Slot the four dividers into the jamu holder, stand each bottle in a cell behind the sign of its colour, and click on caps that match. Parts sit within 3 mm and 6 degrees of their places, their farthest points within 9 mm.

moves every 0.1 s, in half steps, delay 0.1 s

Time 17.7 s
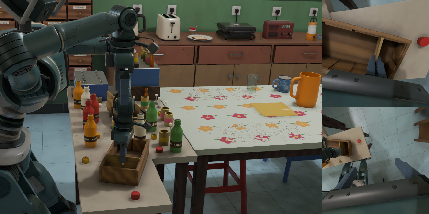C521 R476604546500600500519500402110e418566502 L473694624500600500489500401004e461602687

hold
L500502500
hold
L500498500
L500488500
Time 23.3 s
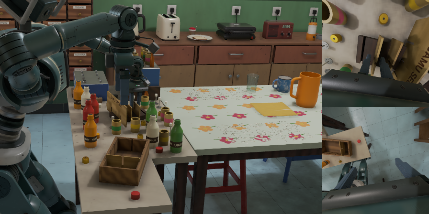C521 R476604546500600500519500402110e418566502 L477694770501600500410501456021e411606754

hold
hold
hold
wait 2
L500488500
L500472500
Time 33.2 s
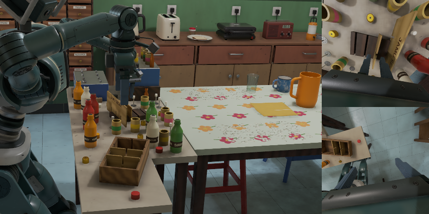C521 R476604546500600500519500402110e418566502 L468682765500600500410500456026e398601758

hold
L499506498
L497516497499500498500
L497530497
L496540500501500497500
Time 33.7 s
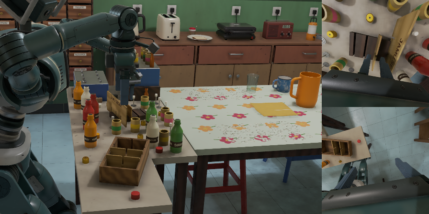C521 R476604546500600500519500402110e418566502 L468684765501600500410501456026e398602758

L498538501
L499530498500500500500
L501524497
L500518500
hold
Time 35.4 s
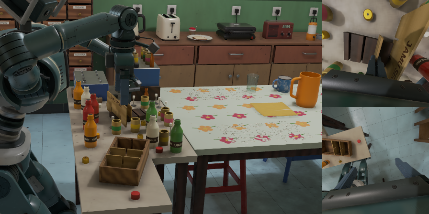C521 R476604546500600500519500402110e418566502 L468692765501600500410501456004e400604757

L502422499
L503412497500498500500
L502412490
L503422472500492500500
L506436451500486500500
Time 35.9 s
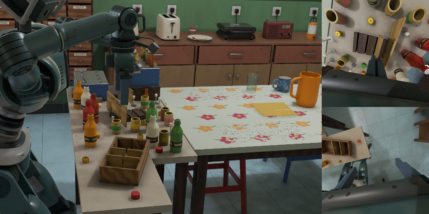C521 R476604546500600500519500402110e418566502 L468670763502600500411502455004e394600758

L508448428501480502500e505478497
L511458409500478500500
L511468400500476500500
L510476398498472501500
L511482396498472501500
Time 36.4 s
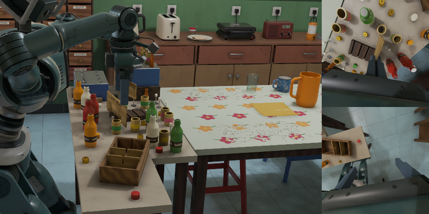C521 R476604546500600500519500402110e418566502 L470658740501600501422502438004e396596758

L510488394500472500500
L510492394500472500500e552474483
L510494394500472500500
L510494394500472500500
L510498394497472499500
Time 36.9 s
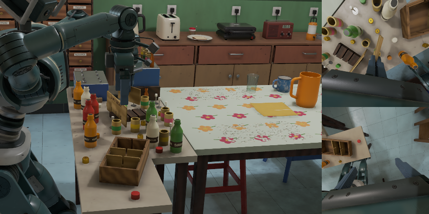C521 R476604546500600500519500402110e418566502 L472655711500600501441501419004e409590753

L510502394497472499500
L512504393500472500500e574482455
L510508394500472500500e576482445
L510512394497472499500e573490440
L509520396497472499500e570496437
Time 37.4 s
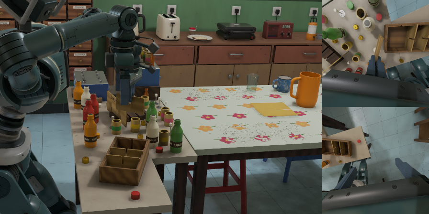C521 R476604546500600500519500402110e418566502 L475657682500600501464501407004e429586742

L511528400500472500500
L509540410500476500500
L507550424499480498500
L504560447499486498500
L503562468499492498500
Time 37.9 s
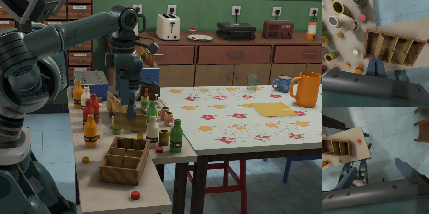C521 R476604546500600500519500402110e418566502 L477667658500600501485501401004e447588724

L501550484498496501500
L500534496
L498518501
hold
hold
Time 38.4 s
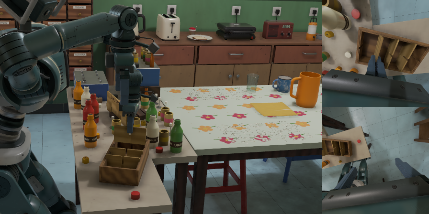C521 R476604546500600500519500402110e418566502 L477678655499600500488500401004e451595719

hold
L500502500501500497500
L499506498
L499514498499500498500
L500522500
L499516503
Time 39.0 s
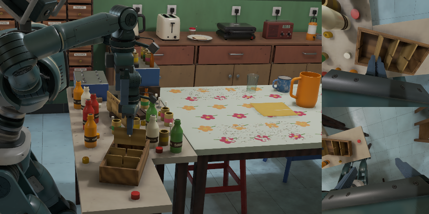C521 R476604546500600500519500402110e418566502 L477680655501600500488500401004e451595719

hold
L500502500
hold
L500502500
L500510500
L500522500e505504491
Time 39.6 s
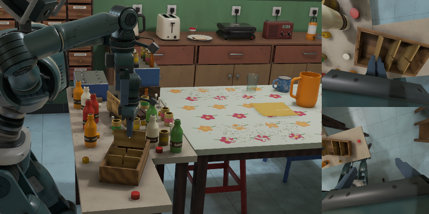C521 R476604546500600500519500402110e418566502 L477682655501600500488500401004e451597719

L500534500e507510490
L500542500e506524493
L500542500e507526490
L500534500
L500524500
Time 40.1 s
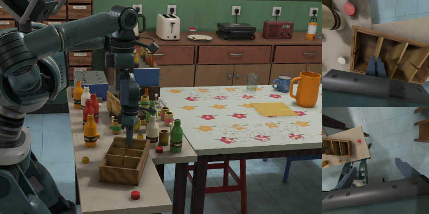C521 R476604546500600500519500402110e418566502 L477691655501600500488500401004e453601717

L500518500
L500508500
hold
hold
L500504500499500498518
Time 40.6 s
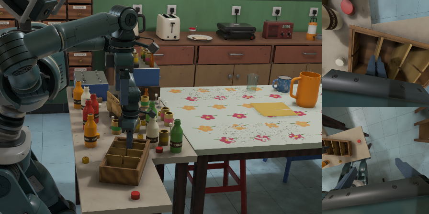C521 R476604546500600500519500402110e418566502 L477694655501600500488500401004e453603716

hold
hold
hold
L500492500
L500480500
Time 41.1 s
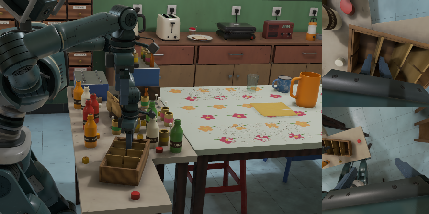C521 R476604546500600500519500402110e418566502 L477695655501600500488500401022e453604716

L501464502
L500450504
L497444521500506500500
L489450547501514502500
L485458573501520502500
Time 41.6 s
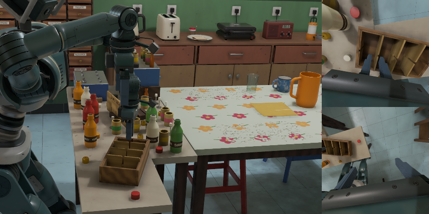C521 R476604546500600500519500402110e418566502 L477683658501600500485500401022e451597720

L482466590500524500500
L481472597500526500504
L480478600501528502500
L479480602501528502500e421488563
L479482602501528502500e417490558
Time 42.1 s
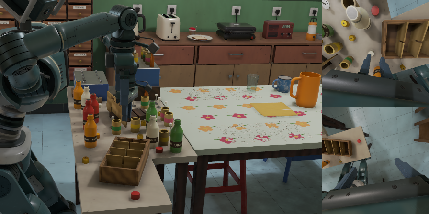C521 R476604546500600500519500402110e418566502 L471674686501600499460500409026e429591743

L481484601501528502500e418500551
L481486601501528502500e417502545
L479488602501528502500
L479488602500528500500
L479488602500528500500
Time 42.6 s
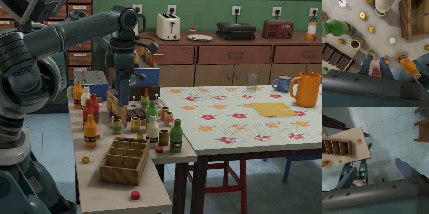C521 R476604546500600500519500402110e418566502 L466670712500600499439500421026e411592753

L479490602501528502500e426528521
L479492602503528501500
L477496603503528501500
L480498604500528500500
L481502601500528500500
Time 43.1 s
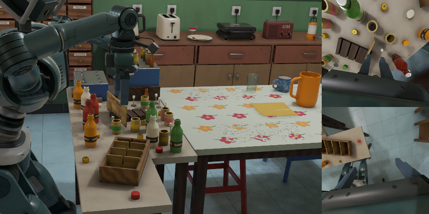C521 R476604546500600500519500402110e418566502 L460668740500600500421500439026e390599759

L482512590501526502500
L486522570501520502500
L490528544500514500500
L494528520
L498522505
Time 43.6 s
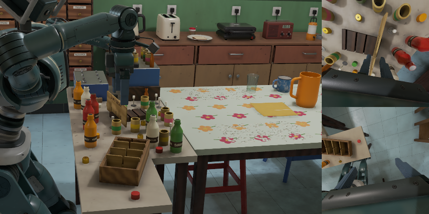C521 R476604546500600500519500402110e418566502 L457673759500600499411500455026e383602759

hold
hold
hold
hold
L500508500502500499500
L497516499
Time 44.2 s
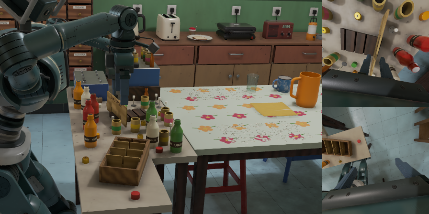C521 R476604546500600500519500402110e418566502 L457676759500600500411500455026e383602759

L495530498502500499500
L496540500
L497538499
L500532500
L500524500
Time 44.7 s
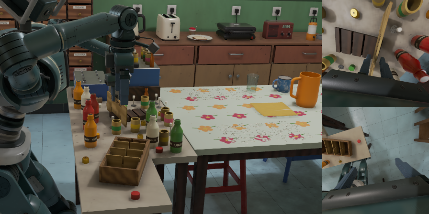C521 R476604546500600500519500402110e418566502 L456684759501600501411501455026e384603759

L500516500
L500508500
hold
L500500500
L500500500500500500474
hold
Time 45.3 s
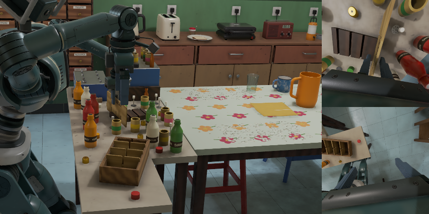C521 R476604546500600500519500402110e418566502 L456687759501600501411501455026e386603759

hold
hold
hold
hold
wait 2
L500488500
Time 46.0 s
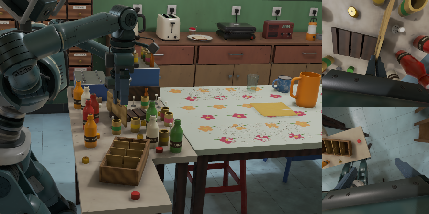C521 R476604546500600500519500402110e418566502 L456687759501600501411501455004e386603759

L500470500
L500444500
L502424499
L501420497
L503426492500502500500
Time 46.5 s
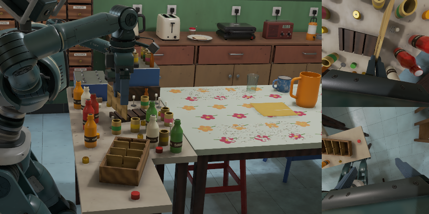C521 R476604546500600500519500402110e418566502 L456674759501600501411501455004e381602759

L507442468500504500500
L511458442500508500500
L515470418500512500500
L518478401500514500500
L519484394498514501500e545478497
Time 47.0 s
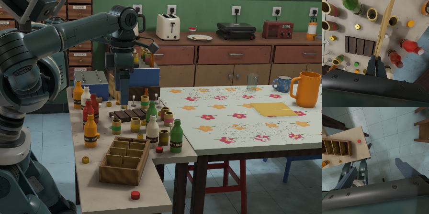C521 R476604546500600500519500402110e418566502 L458661747501600501408502460004e383601759

L519488394498514501500
L519490394500516500500
L517494395498516501500
L517496395497514499500
L519496394499514498500e580476474
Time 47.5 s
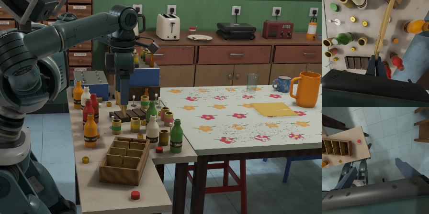C521 R476604546500600500519500402110e418566502 L463658718500600501403501474004e399595757

L519496394500516500500e586474467
L519496394498516501500e587478460
L517498395498514501500e585482454
L517498395497514499500e583484446
L520500396497516499500
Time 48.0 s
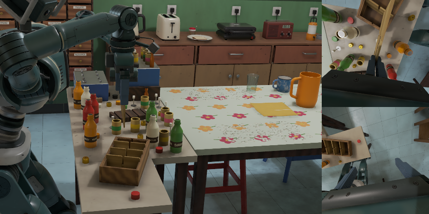C521 R476604546500600500519500402110e418566502 L467658689500600501401500488004e422589747

L519500394500516500500
L517502393500514500500
L517506395498514501500
L518510397497516499500e562502416
L517516399499514498500e555504415
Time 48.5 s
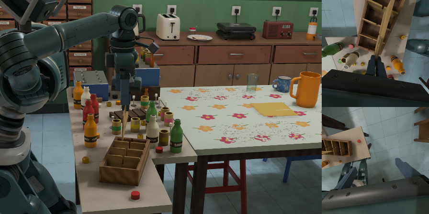C521 R476604546500600500519500402110e418566502 L472658660500600500400500502004e444588727

L516524415500512500500e544512424
L511530438498510501500
L506532464
L501528488
L502516499
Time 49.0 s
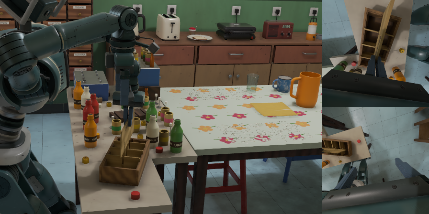C521 R476604546500600500519500402110e418566502 L476665640500600500401500512004e455592709

hold
hold
hold
L495504498504502498500
L492510497505502497500
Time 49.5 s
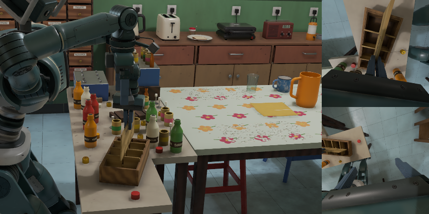C521 R476604546500600500519500402110e418566502 L476667639500600500401500512004e455593709

L494516496
L499522498
L500526500
L500524500
L500516500
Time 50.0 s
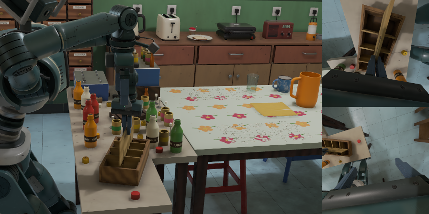C521 R476604546500600500519500402110e418566502 L475673639501600502401501513004e456595707

hold
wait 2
L498502501
L497502499500498500500
hold
L498500496
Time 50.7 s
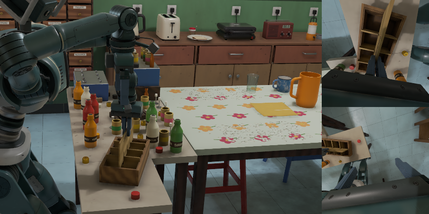C521 R476604546500600500519500402110e418566502 L475674639501600503401501512004e457596706

L498502496498498501500
L497502499
L500502500498500501500
L501502502499502503500
hold
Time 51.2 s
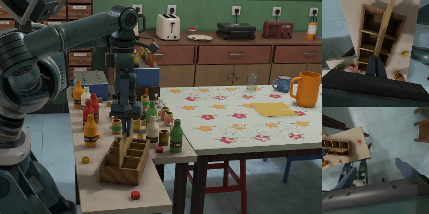C521 R476604546500600500519500402110e418566502 L475674639502600503401501512004e457596706

L501500502
hold
hold
L500508500
L500518500
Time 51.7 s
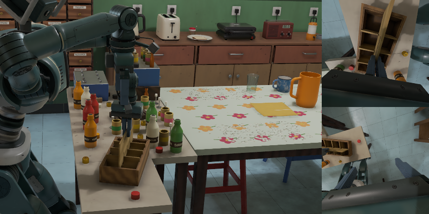C521 R476604546500600500519500402110e418566502 L475675639501600502401500512004e456596707

L500532500
L498540501
L498542501
L500538500
L500530500
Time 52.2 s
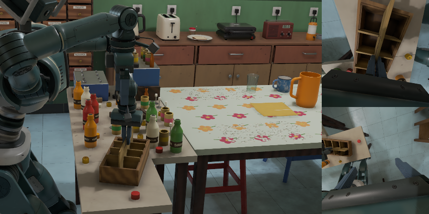C521 R476604546500600500519500402110e418566502 L475685639501600502401501512004e457602705

L498522501
L498516501
L498514501
hold
hold
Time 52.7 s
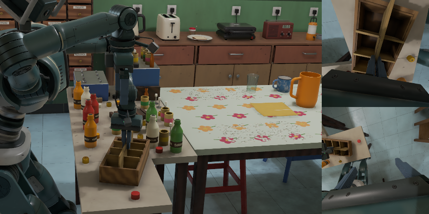C521 R475604546500600500519500402110e418566502 L475687639501600501401501512004e457604705

L498508501
L498504501
hold
hold
L500504500500500500517
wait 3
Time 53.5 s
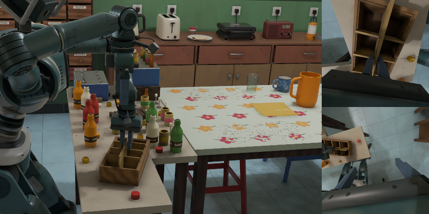C521 R476604546500600500519500402110e418566502 L475688639501600501401501512019e457604705

L500496500
L500486500
L503472505
L510454522
L521442541
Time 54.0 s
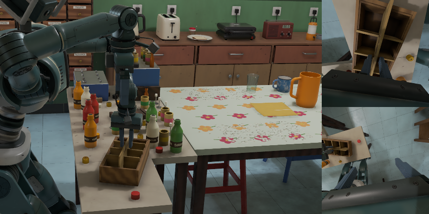C521 R476604546500600500519500402110e418566502 L475685639501600501401501512021e457602706

L531440563
L538444577
L542450586501500502500e468472555
L546456589499500503519e466474551
L547462591
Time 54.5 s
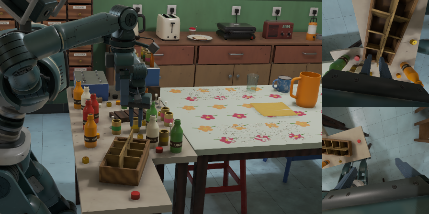C521 R476604546500600500519500402110e418566502 L484669657501600501401501512021e450594720

L545466592
L544472590
L542484586500500500500
L535502570
L524520551
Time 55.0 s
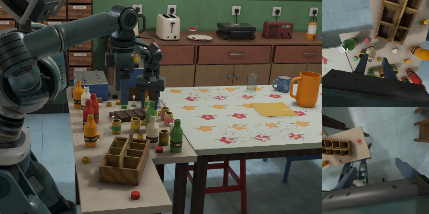C521 R476604546500600500519500402110e418566502 L497660683500600500401500512040e441592732

L512528525
L504528509
L500518500500500500500
hold
hold
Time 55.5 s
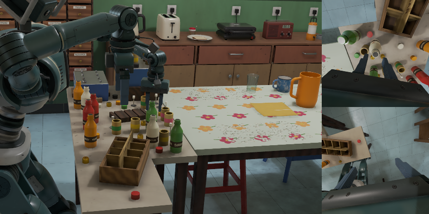C521 R476604546500600500519500402110e418566502 L499666688500600500401500513040e441595733

hold
hold
L501508497
L500518496
L498526496
L499530498
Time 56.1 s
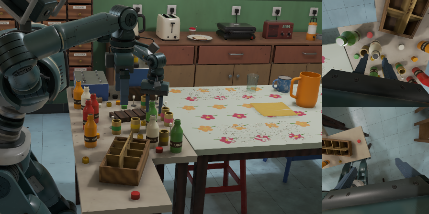C521 R476604546500600500519500402110e418566502 L499669687500600500401500513040e442597732

L500528500
L500520500
L500510500
L500504500
hold
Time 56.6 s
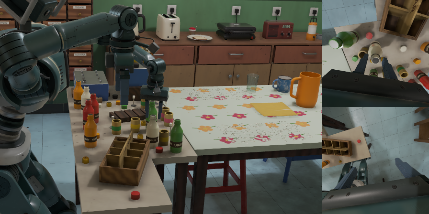C521 R476604546500600500519500402110e418566502 L499674687500600500401500513040e442599732

L500500500500500500460
hold
hold
hold
hold
hold
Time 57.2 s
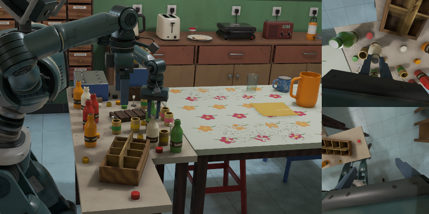C521 R476604546500600500519500402110e418566502 L499674687500600500401500513023e442599732

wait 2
L500486500
L500470500
L502442499
L502418499e492456502
L499408498
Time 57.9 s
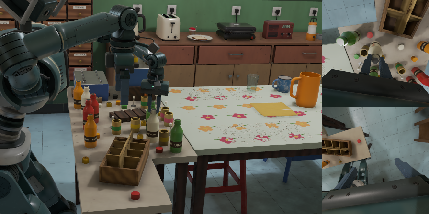C521 R476604546500600500519500402110e418566502 L500663687500600500401500513023e441593732

L495412494
L482426475
L466440456
L451454437
L442464423
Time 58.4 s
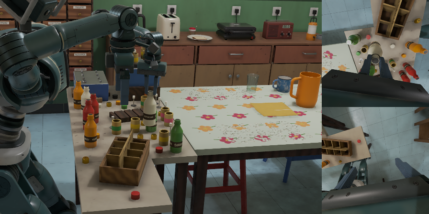C521 R476604546500600500519500402110e418566502 L494645680500600500401500513023e439585732

L437474417
L436480415e512472473
L435486413e515472466
L437494417e518478463
L446506430e519486465
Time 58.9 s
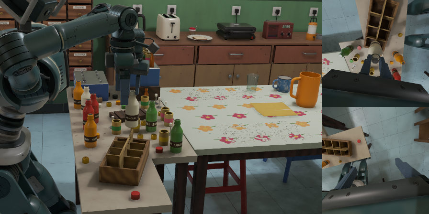C521 R476604546500600500519500402110e418566502 L476640657500600500401500513023e442578725

L461516450
L478522473499500498500
L491524491
L498516496
hold
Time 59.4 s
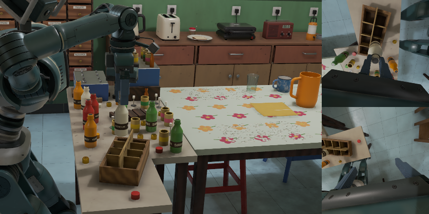C521 R476604546500600500519500402110e418566502 L469645648500600500401500512023e446577719

hold
L501498502
hold
hold
L497508499499500503500
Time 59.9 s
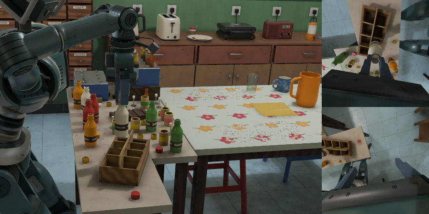C521 R476604546500600500519500402110e418566502 L469645648500600500401500513023e446578719

L497520497
L497534497
L497546499
L498552501
L498554501
